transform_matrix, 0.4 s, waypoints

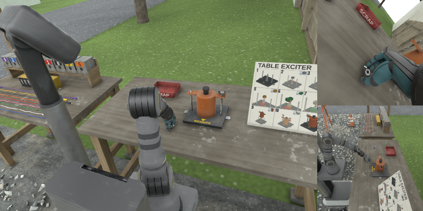R 454 122 832, 0 1 -100, 100 0 0, 31, tips 13 17 104, 20 62 105, 5 59 105. Base. Camera -332 -270 1532, 73 41 -54, 41 -90 -13
matrix: -0.002 1.000 -0.004 0.454 1.000 0.002 0.009 0.122 0.009 -0.004 -1.000 0.832; gripper: 0.031; thumb: 0.013 0.017 0.104; index: 0.020 0.062 0.105; middle: 0.005 0.059 0.105
base: 0.000 0.000 0.000

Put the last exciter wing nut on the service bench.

matrix: -0.060 0.998 -0.003 0.502 0.998 0.060 0.007 0.099 0.007 -0.002 -1.000 0.956; gripper: 0.033; middle: 0.005 0.061 0.105
